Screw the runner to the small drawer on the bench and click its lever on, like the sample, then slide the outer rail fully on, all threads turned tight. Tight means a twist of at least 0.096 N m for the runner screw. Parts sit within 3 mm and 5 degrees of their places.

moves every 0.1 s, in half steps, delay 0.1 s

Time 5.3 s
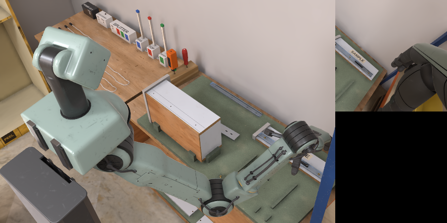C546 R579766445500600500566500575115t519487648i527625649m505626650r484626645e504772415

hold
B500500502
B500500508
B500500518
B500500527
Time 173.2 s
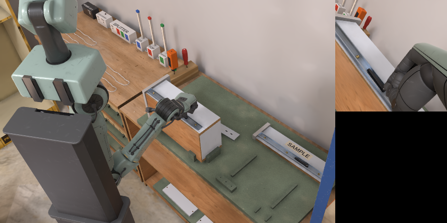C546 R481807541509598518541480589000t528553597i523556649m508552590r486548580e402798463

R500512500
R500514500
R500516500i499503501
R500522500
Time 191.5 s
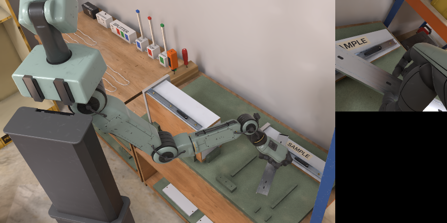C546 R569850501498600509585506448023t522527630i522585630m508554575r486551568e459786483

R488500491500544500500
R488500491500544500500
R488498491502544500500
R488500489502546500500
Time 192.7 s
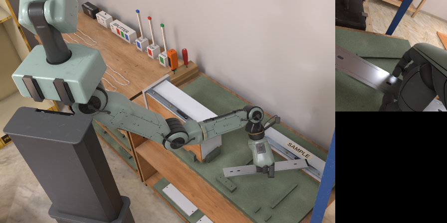C546 R561852494512599507499508400023t522527630i522585630m508554575r486551568e472777491

R488500491500544500500
R490498492500542498500t502520491i503483494
R489500493500538498500
R491500494500530500500
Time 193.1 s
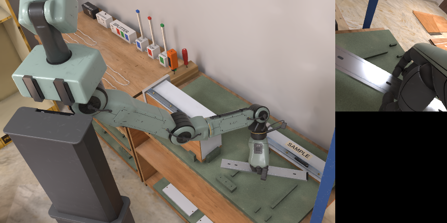C546 R558852492515599503464509407023t522528629i523586631m508554575r486551568e479771492

R493498496502520500500
hold
R498498500500502500500
hold
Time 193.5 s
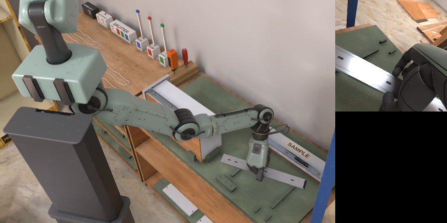C546 R557852492515599503455510411023t522528629i523586631m508554575r486551568e481769492

hold
hold
R500506500e500508500
R500518500e500520500
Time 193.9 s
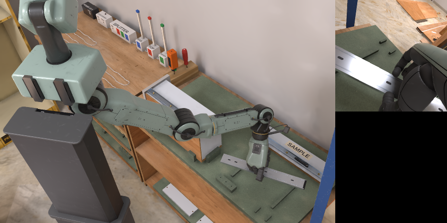C546 R557853492516599502455509411023t522528629i523586631m508554575r486551568e481769493

R500524500e500528500
R500516500e500520500
Re500508500
hold
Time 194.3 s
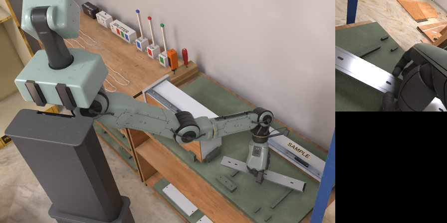C546 R558857492515599502455509411023t522528629i523586631m508554575r486551568e481773493

hold
hold
R500498500
R500504500498500500500
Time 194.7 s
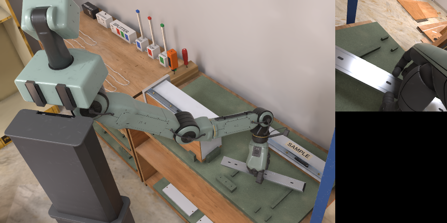C546 R558857492516599502455509411023t522528629i523586631m508554575r486551568e481773493

R498516500495500497500
R498524502493500496500
R499524504493500496500
R502518502495500497500
